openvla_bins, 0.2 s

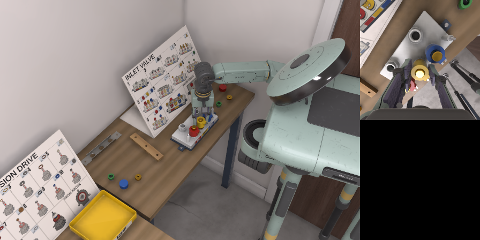R 85 -7 1797, -2 66 75, 100 -4 6, 36. Base. Camera 2178, 2 -66 -75

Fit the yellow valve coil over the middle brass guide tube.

128 130 131 128 128 128 52 128 128 128
